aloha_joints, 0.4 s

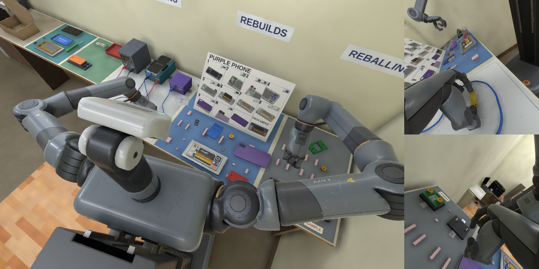R joints 106 95 -126 96 -62 102 12, 378 -402 141, -1 0 -100, -100 6 1, 9, tips 17 28 108, 26 64 109, 6 44 75, -13 40 66. L joints 36 80 -49 106 118 -64 -75, 471 277 5, -1 0 -100, 10 99 0, 18, tips 17 -23 107, 26 -70 109, 6 -44 66, -13 -41 59. Torso joints 623. Base. Camera -35 -150 843, 50 14 -85, 29 -96 1
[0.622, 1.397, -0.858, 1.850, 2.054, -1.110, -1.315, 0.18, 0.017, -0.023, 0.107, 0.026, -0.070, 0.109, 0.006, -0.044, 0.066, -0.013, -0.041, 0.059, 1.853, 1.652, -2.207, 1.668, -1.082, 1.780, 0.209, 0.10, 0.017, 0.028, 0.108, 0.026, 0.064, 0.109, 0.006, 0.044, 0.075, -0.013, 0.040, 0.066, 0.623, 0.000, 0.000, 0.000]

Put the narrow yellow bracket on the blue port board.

[0.674, 1.386, -0.841, 1.950, 2.046, -1.186, -1.289, 0.03, 0.018, -0.025, 0.106, 0.026, -0.065, 0.108, 0.006, -0.044, 0.066, -0.013, -0.040, 0.059, 1.852, 1.652, -2.207, 1.666, -1.081, 1.780, 0.208, 0.10, 0.017, 0.028, 0.108, 0.025, 0.064, 0.109, 0.006, 0.044, 0.074, -0.013, 0.040, 0.066, 0.623, 0.000, 0.000, 0.000]
